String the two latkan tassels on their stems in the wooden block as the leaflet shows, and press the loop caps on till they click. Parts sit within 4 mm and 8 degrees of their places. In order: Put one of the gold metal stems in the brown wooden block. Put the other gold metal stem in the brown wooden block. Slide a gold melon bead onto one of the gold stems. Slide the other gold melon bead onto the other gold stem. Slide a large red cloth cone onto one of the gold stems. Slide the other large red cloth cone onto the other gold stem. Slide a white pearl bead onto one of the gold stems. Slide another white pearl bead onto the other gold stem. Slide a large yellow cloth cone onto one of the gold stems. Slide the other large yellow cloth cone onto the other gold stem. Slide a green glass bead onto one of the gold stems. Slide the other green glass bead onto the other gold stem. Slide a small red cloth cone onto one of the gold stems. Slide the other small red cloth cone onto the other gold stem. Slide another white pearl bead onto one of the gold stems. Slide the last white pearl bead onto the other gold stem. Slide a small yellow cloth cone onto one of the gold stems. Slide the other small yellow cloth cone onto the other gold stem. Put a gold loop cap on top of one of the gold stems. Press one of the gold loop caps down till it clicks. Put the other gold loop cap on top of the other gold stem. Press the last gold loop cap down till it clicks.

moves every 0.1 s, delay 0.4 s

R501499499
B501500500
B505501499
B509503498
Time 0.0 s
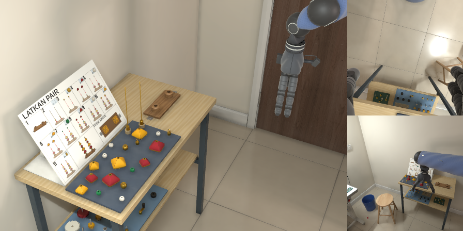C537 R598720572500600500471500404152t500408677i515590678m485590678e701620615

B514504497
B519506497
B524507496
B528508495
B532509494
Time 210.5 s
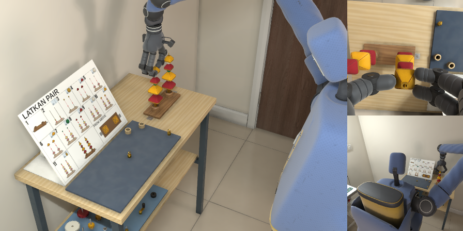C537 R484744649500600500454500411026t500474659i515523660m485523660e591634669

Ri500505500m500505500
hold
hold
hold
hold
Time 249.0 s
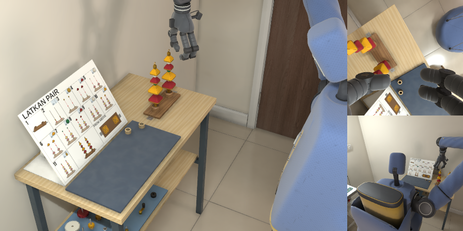C537 R510716636500600500547500412044t500466658i515532660m485532660e617618665

hold
hold
hold
hold
hold
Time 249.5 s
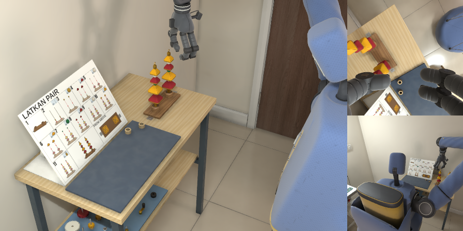C537 R510716636500600500547500412044t500466658i515532660m485532660e617618665

done
